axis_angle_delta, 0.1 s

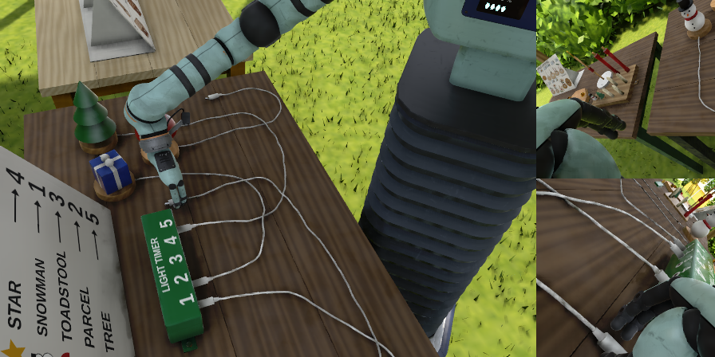R 342 -526 20, 0 0 -100, 68 74 0, 22, tips 13 22 104, 20 56 105, 6 57 105. L 393 209 309, 0 0 -100, -100 0 0, 81, tips 13 10 103, 18 -89 104, 3 -90 105. Base. Camera 855 -113 777, -63 -25 -74, -40 92 3

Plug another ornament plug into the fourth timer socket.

right position: 0.0 0.0 -0.8; rotation: -0.99 0.14 0.04 0.2; gripper: 2.2; thumb: 0.0 0.0 0.0; index: 0.0 0.0 -0.1; middle: 0.0 0.0 -0.1
left position: 0.0 0.0 0.0
